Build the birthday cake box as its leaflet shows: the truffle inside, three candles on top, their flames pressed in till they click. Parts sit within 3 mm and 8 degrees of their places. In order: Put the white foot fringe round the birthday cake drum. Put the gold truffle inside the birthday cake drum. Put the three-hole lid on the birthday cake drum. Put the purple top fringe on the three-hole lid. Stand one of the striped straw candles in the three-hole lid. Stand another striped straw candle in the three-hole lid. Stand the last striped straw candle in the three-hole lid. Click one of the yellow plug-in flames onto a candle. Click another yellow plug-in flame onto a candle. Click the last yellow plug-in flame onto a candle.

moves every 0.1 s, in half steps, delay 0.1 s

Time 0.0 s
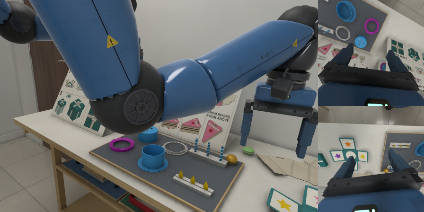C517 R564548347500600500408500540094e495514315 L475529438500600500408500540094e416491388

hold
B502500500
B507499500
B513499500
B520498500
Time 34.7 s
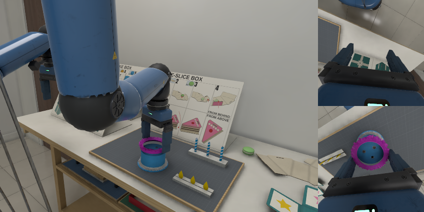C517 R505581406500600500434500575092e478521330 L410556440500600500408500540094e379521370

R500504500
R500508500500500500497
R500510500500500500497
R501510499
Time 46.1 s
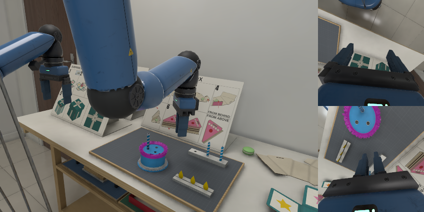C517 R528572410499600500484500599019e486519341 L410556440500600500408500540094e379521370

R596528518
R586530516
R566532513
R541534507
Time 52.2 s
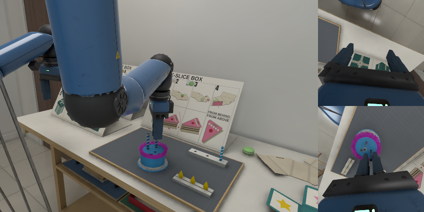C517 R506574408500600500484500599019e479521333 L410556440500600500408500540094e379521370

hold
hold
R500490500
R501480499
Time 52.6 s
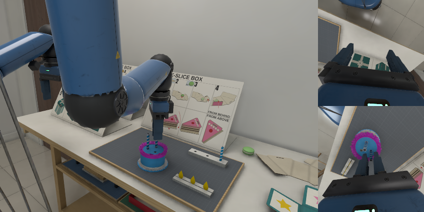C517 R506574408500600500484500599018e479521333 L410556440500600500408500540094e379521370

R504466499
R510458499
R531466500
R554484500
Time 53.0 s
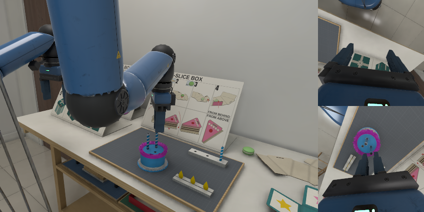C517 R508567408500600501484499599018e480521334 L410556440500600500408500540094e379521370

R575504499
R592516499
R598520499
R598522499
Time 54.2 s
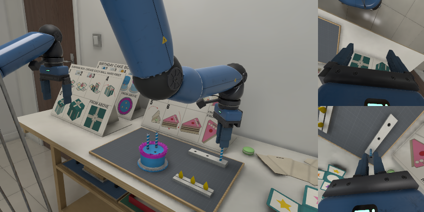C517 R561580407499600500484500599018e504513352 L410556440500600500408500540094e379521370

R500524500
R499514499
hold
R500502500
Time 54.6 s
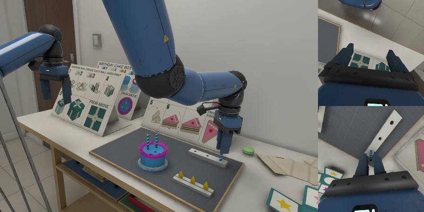C517 R562585407500600500484500599018e505512352 L410556440500600500408500540094e379521370

hold
hold
R500500500500500500497
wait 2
R500498500
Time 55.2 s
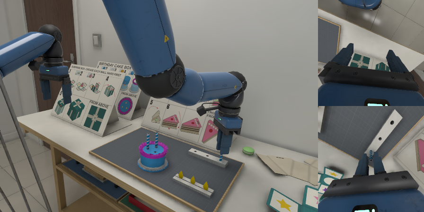C517 R562585407500600500484500599016e505512353 L410556440500600500408500540094e379521370

R500498500500500500497
hold
R499500499500500500497
hold
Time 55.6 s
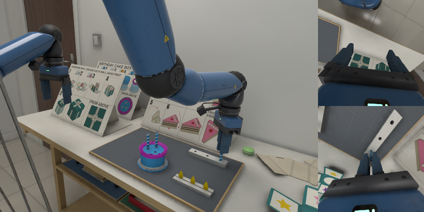C517 R562585407500600500484500599009e505512353 L410556440500600500408500540094e379521370

R500500500500500500497
hold
R500498500
R500492500
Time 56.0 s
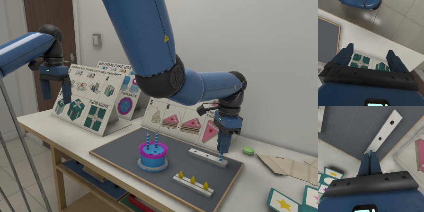C517 R562585407500600500484500599007e505512353 L410556440500600500408500540094e379521370

R500486500
R500474500
R496462499
R480460497500502500500
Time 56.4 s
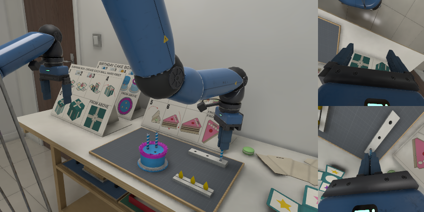C517 R562580407500600500484500599007e505513352 L410556440500600500408500540094e379521370

R465464495500506500500
R439472492500508500500
R419478489500510500500
R407482488499512501500
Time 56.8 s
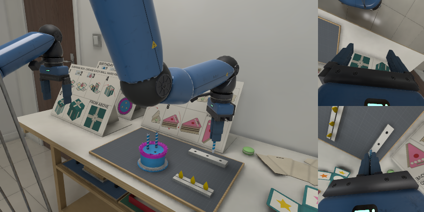C517 R551573406500600500489500599007e498516348 L410556440500600500408500540094e379521370

R403484487499514501500
R403486487500514500500
R403486487500514500500
R403486487499512501500
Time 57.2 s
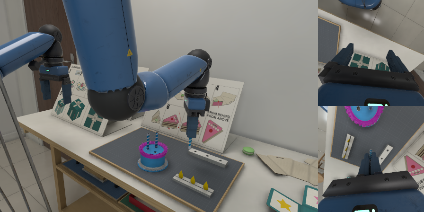C517 R530569403501600500499500600007e486520339 L410556440500600500408500540094e379521370

R404490488500512503500
R414496489501512501500
R428502490499510501500
R452506494499506501500
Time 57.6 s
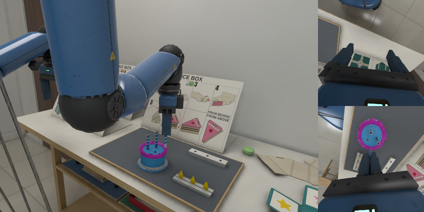C517 R511567401501600500508500600007e479521330 L410556440500600500408500540094e379521370

R475506497
R492504500501502501500
hold
R500500500
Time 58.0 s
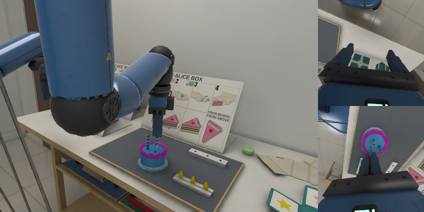C517 R506569400500600500510500599007e477521327 L410556440500600500408500540094e379521370

hold
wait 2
R499502499
R497506500
R494510500
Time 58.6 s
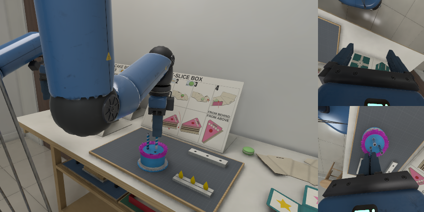C517 R506569400500600500511500599007e477521326 L410556440500600500408500540094e379521370

R494514500
R496514499
R499512499
R500512500
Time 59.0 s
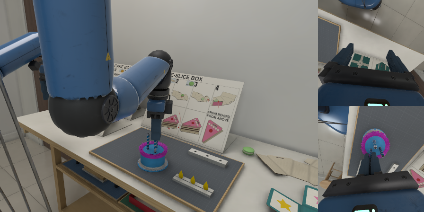C517 R505572400500600500511500599007e477521326 L410556440500600500408500540094e379521370

R500512500
R500510500
R500508500
R500504500
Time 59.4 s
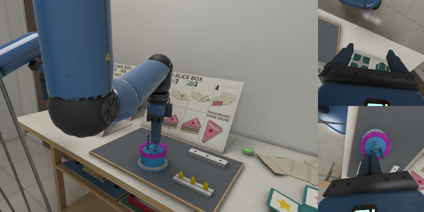C517 R505574400500600500511500599007e477521326 L410556440500600500408500540094e379521370

hold
hold
R500500500500500500511
hold
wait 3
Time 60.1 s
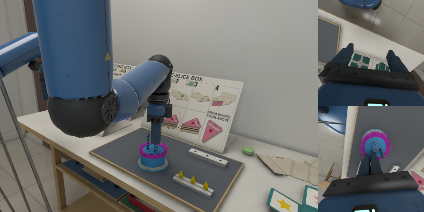C517 R505575400500600500511500599016e477521326 L410556440500600500408500540094e379521370

hold
R500494500
R500486500
R501472499
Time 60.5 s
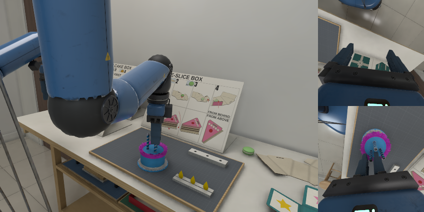C517 R505574400500600500511500599018e477521326 L410556440500600500408500540094e379521370

R503458497500502500500
R510466490500508500500
R524490479500518500500
R536516468499526501500
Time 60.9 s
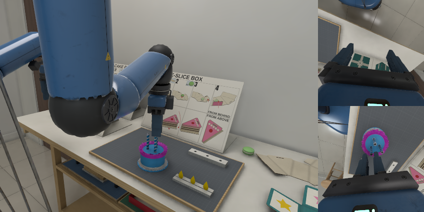C517 R506567399500600500513499599018e477521326 L410556440500600500408500540094e379521370

R544538462500530500500
R550552459500534500500
R550556457499536499500
R548556458499534499500
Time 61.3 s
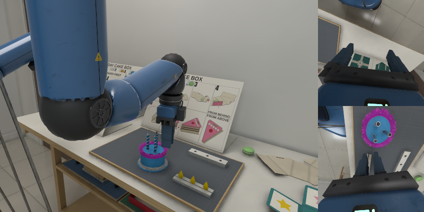C517 R515574391499600500535500594018e475521323 L410556440500600500408500540094e379521370

R546556461500532500500
R537554469501526499500
R523548480500516497500
R511536492
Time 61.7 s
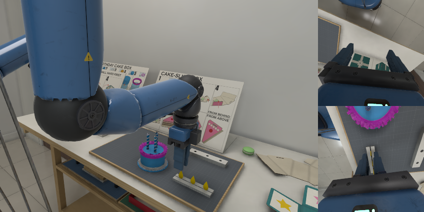C517 R525587383499600500556500583018e474521322 L410556440500600500408500540094e379521370

R504522499
R500512500
R500504500
R500500500500502500500
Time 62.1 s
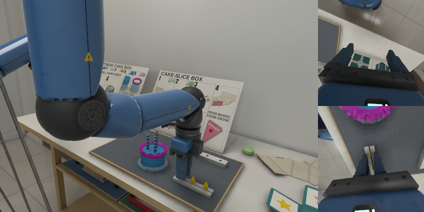C517 R526593382500600500558500581018e474521323 L410556440500600500408500540094e379521370

hold
hold
R500498500500500500493
hold
hold
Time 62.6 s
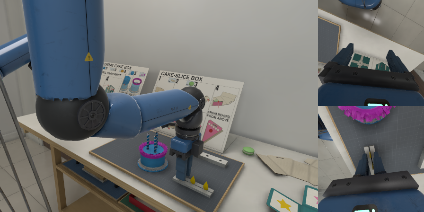C517 R526593382500600500559500581018e474521323 L410556440500600500408500540094e379521370

hold
R500500500500500500496
hold
R500500500500500500497
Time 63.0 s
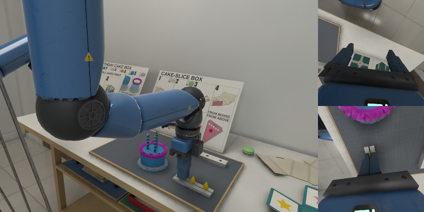C517 R526593382500600500559500581005e474521323 L410556440500600500408500540094e379521370

hold
hold
hold
R500496500
R500490500
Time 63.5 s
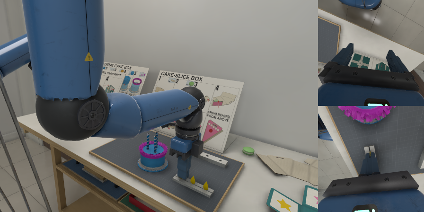C517 R526593382500600500559500581001e474521323 L410556440500600500408500540094e379521370

R497476503
R491460506
R481446515
R467438527
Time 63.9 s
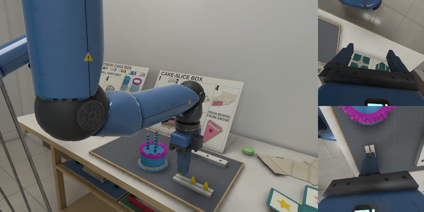C517 R525587383500600500559500581001e474521322 L410556440500600500408500540094e379521370

R457432534
R453428538
R450430541
R449436545
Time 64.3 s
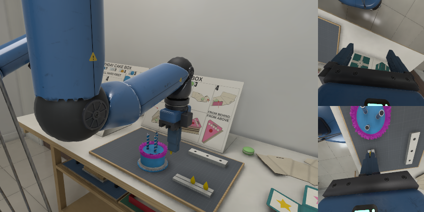C517 R517573389501600500559500581001e475521322 L410556440500600500408500540094e379521370

R444452546
R444474546
R453490541
R467498527
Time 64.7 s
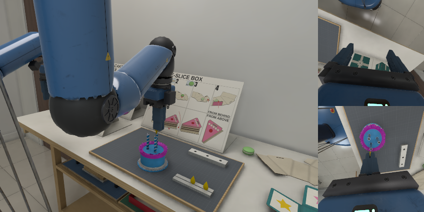C517 R505562399501600500559500581001e477521327 L410556440500600500408500540094e379521370

R483500514
hold
hold
hold
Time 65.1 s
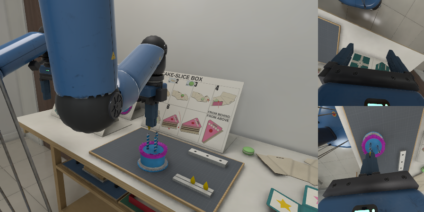C517 R500562403500600500559500581001e478521329 L410556440500600500408500540094e379521370

hold
R499504501
R497510503
R496514501
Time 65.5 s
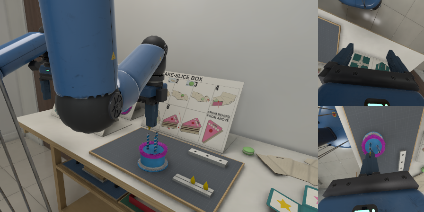C517 R500562403500600500559500581001e478521329 L410556440500600500408500540094e379521370

R497514500
R499514499
R500514500
R500512500
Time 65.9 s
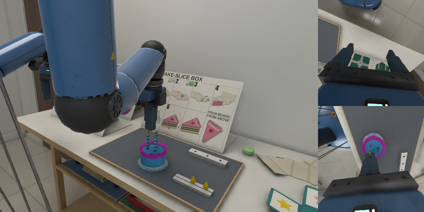C517 R500566404500600500559500581001e478521328 L410556440500600500408500540094e379521370

R500512500
R500512500
R500512500
R499512499
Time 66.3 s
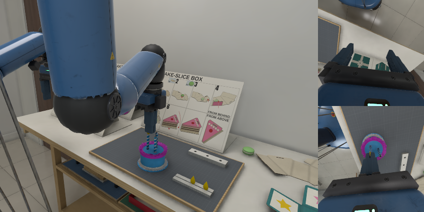C517 R500568404500600500559500581001e477521328 L410556440500600500408500540094e379521370

hold
R501506499
R501502499
hold
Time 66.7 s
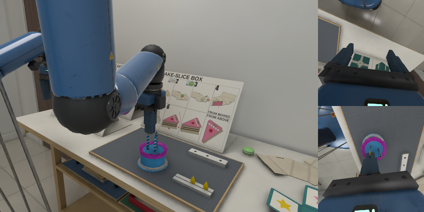C517 R500568404500600500559500581001e477521328 L410556440500600500408500540094e379521370

hold
hold
R500500500
hold
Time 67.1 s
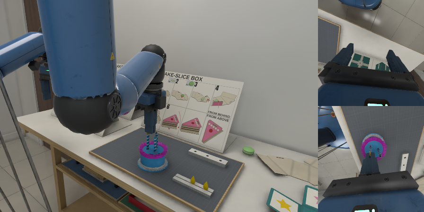C517 R500568404500600500559500581001e477521328 L410556440500600500408500540094e379521370

hold
R500500500
hold
hold
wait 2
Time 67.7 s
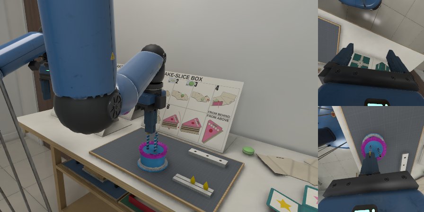C517 R500568404500600500559500581001e477521328 L410556440500600500408500540094e379521370

R500500500500500500518
hold
hold
hold
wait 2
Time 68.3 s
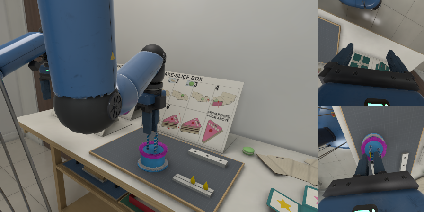C517 R500568404500600500559500581019e477521328 L410556440500600500408500540094e379521370

hold
R500494500
R500488497
R501478496
R506466494
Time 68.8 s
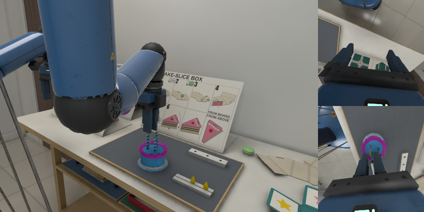C517 R500566403500600500559500581019e477521328 L410556440500600500408500540094e379521370

R517476486
R534500472
R550524459
R560542452
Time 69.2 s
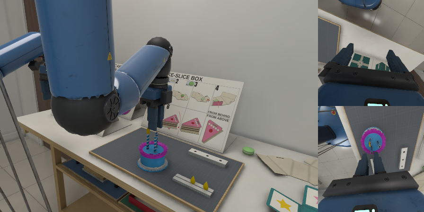C517 R505563399500600500559500581019e477521327 L410556440500600500408500540094e379521370

R564552448
R565554450
R564554448
R565552447
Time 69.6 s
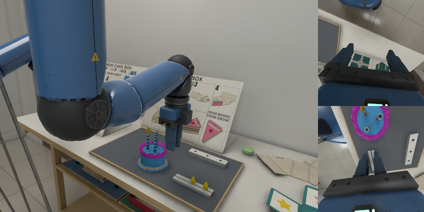C517 R519575388499600500559500581019e475521322 L410556440500600500408500540094e379521370

R561552451
R555552457
R541548468
R526542480
